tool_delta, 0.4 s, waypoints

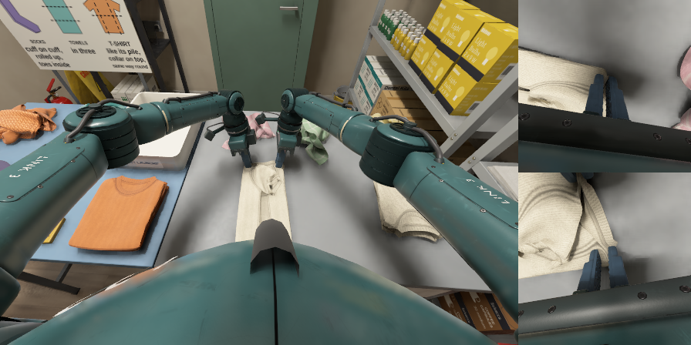R 65 515 460, -15 97 -18, 3 18 98, 12. L -36 515 458, 20 97 -15, 7 14 99, 6. Base. Head 3 51. Camera 1351, 0 78 63, 100 0 0

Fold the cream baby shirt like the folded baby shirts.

R500496505501500500490 L502501503500500500501
